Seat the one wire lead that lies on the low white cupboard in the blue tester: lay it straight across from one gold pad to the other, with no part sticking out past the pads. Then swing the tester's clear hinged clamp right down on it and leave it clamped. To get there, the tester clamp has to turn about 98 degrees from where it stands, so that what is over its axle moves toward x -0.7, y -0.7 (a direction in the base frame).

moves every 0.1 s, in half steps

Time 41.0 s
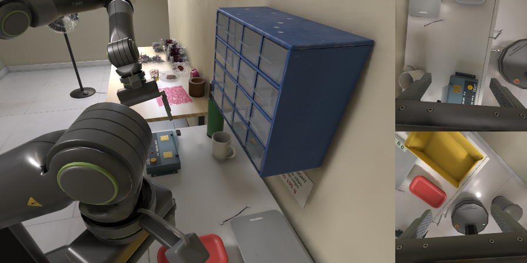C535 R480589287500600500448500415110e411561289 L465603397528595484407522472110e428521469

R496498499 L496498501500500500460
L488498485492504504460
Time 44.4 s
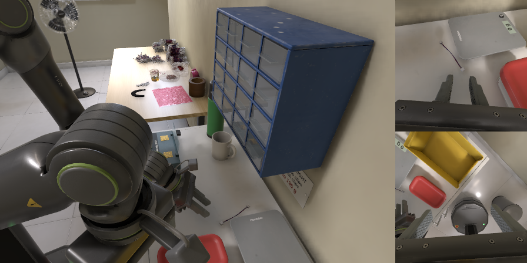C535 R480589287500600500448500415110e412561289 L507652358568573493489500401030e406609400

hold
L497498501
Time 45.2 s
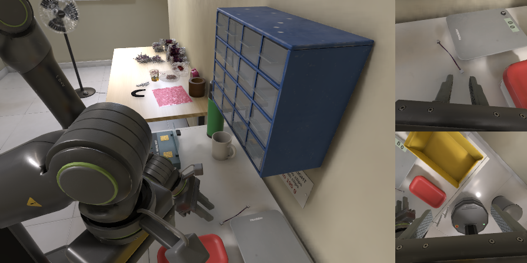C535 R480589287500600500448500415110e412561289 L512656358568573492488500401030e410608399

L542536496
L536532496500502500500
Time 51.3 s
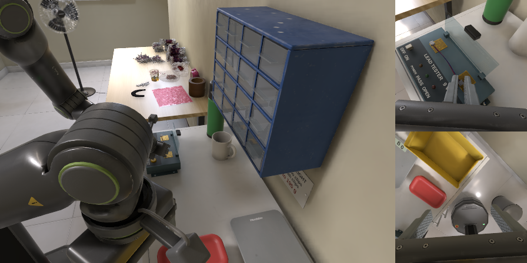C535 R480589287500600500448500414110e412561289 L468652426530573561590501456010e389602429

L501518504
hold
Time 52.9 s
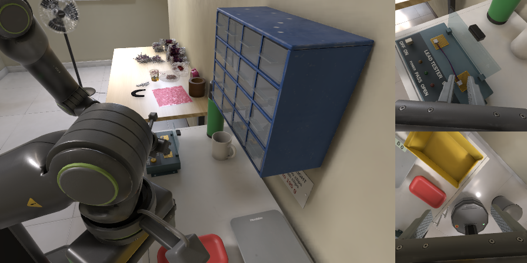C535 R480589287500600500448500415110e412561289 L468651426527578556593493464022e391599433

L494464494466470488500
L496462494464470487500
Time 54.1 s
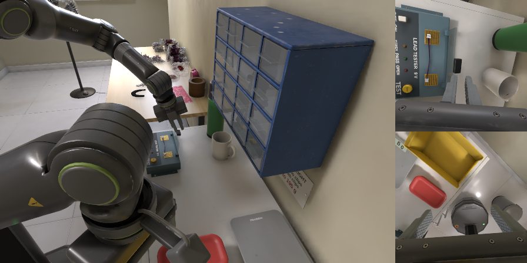C535 R480589287500600500448500415110e411561289 L483634439526595517593471523014e413554469

L532516541
L513528522
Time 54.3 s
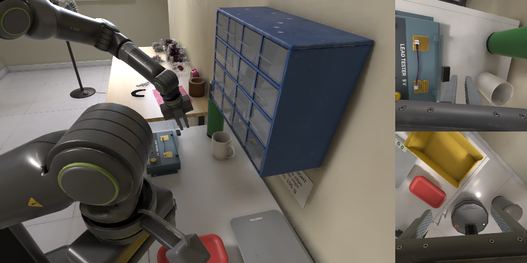C535 R480589287500600500448500415110e411561289 L487636444526595517593471523014e414555468

L498532506
L494520500
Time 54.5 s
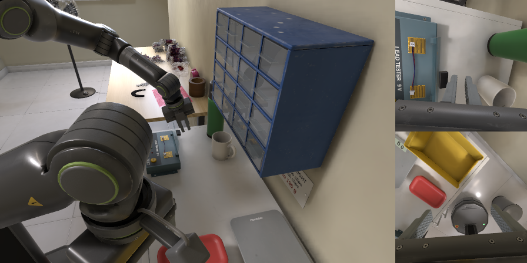C535 R480589287500600500448500414110e411561289 L488640445526595517593471523014e413559466

hold
hold
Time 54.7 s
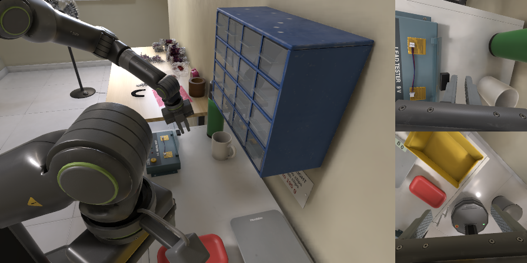C535 R480589287500600500448500414110e411561289 L487641445526595517593470523014e412560466

hold
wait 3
L497496501
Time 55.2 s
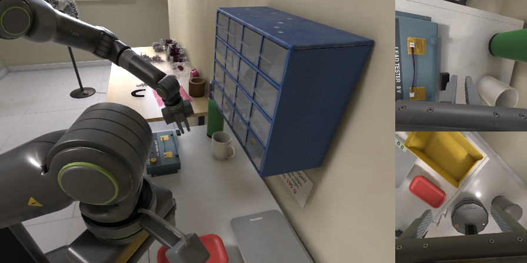C535 R480589287500600500448500415110e411561289 L487641445526595517593470523014e412560466

hold
hold
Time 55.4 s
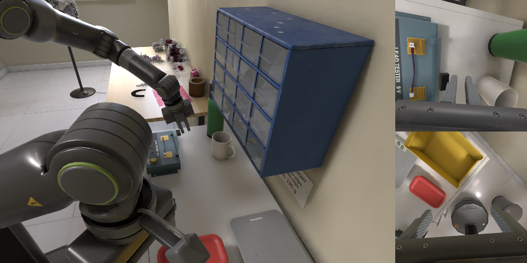C535 R480589287500600500448500414110e411561289 L487641445526595517593470523014e412560466

L496498499
L494496498
L480490495
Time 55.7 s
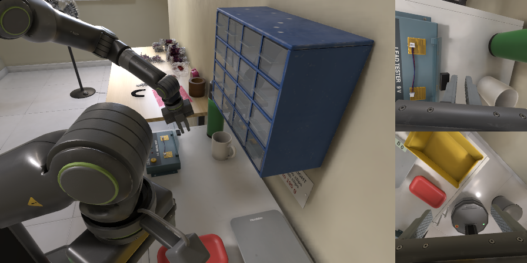C535 R480589287500600500448500415110e411561289 L487641445526595517593470523014e412560466

L465486492
L453484490
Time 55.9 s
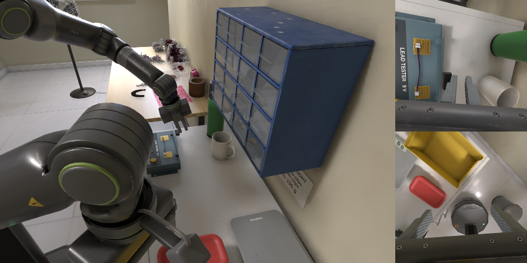C535 R480589287500600500448500415110e411561289 L484639444526595517593470523014e411557468

L449488488
L449498488
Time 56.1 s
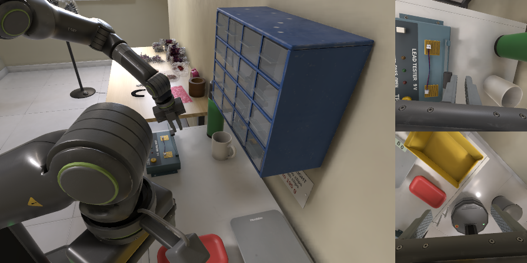C535 R480589287500600500448500415110e411561289 L478638443526595517593470523014e409554470

L449508488
L453518488
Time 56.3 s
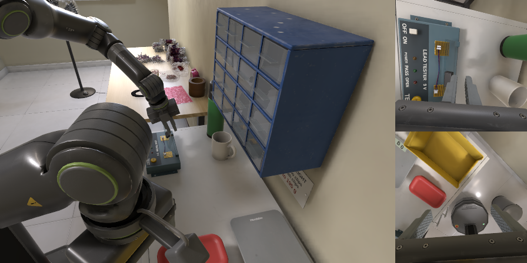C535 R480589287500600500448500414110e411561289 L473639441526595517593470523014e405554471

L459524490
L469526493
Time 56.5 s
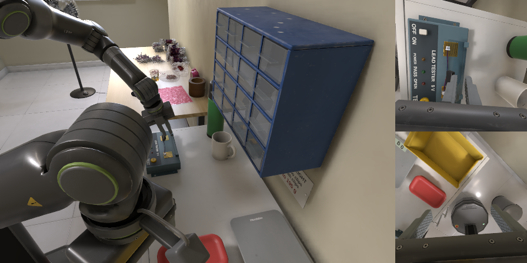C535 R480589287500600500448500414110e411561289 L469642440526595517593470523014e401558470

L479526495
L484524497
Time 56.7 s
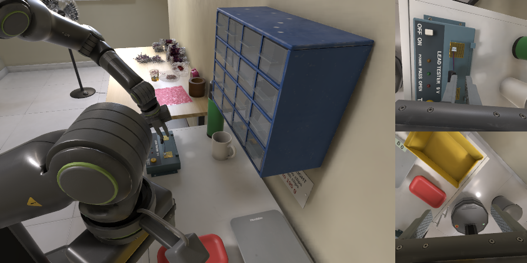C535 R480589287500600500448500414110e412561289 L466645440526595517593470523014e398561469

L489520496
L491518497
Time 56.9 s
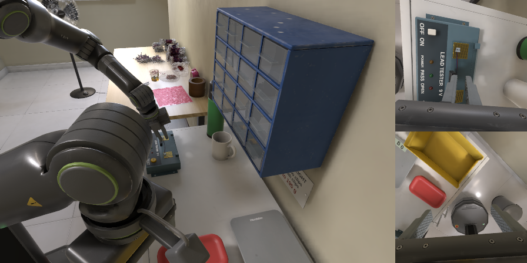C535 R480589287500600500448500414110e412561289 L465648439526595517593470523014e396564467

L492516497
L494512498
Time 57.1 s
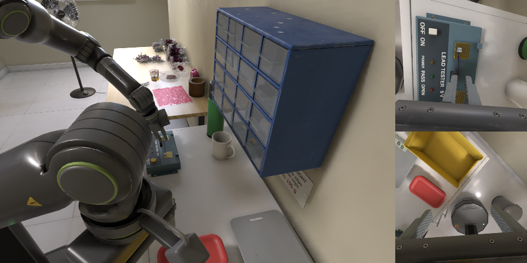C535 R480589287500600500448500414110e412561289 L465649439527595517593470522013e395566467

L494510498
L494510498497500501500
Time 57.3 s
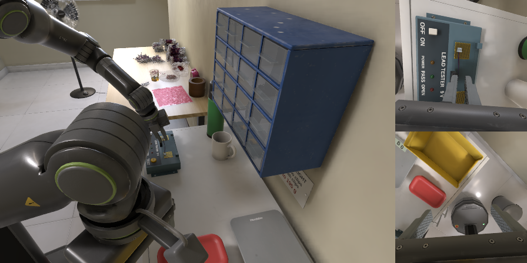C535 R480589287500600500448500414110e412561289 L465649439527595518593470522013e395566466

hold
hold
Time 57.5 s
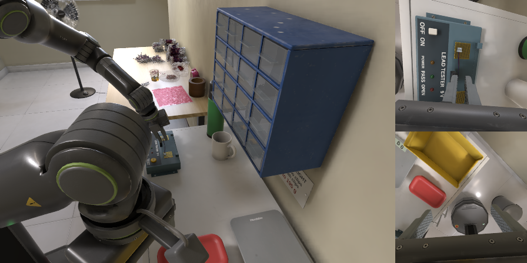C535 R480589287500600500448500414110e412561289 L465649439527595517593470522013e395566467

L492492497499500502540
L489470496499500502540
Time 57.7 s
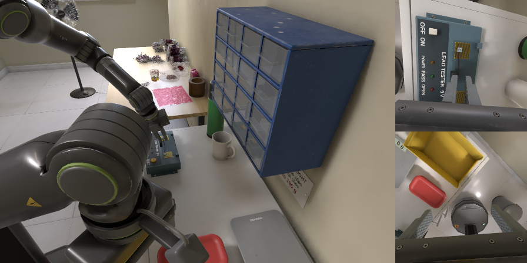C535 R480590287500600500448500415110e412561289 L465648439527595517593470522014e395565467

L487442495500500500540
L487418495501500498540
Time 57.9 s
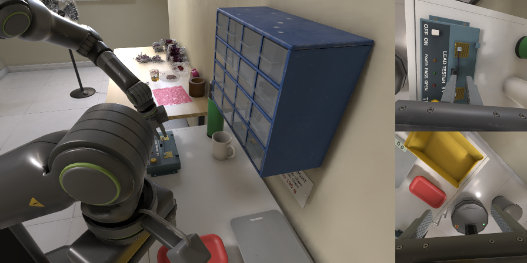C535 R480589287500600500448500415110e412561289 L464642439526595517593470522024e397558470

L486412493500500500536
L487416493
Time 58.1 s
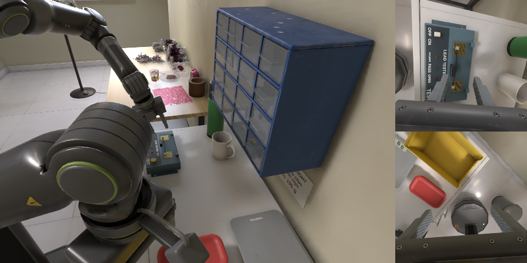C535 R480589287500600500448500415110e412561289 L462633438527595517593470522053e404544474

L491432495
L491452495
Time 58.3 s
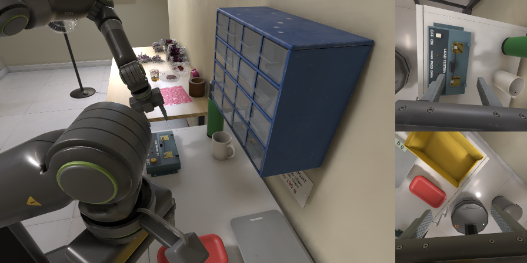C535 R480589287500600500448500414110e412561289 L461625437526595517593470522060e413528475

L493474495
hold
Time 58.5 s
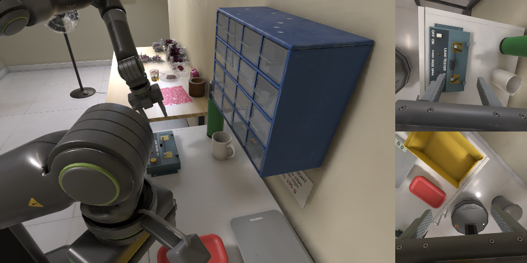C535 R480590287500600500448500415110e412561289 L461622436526595517593471522060e418520473

L495496502
hold
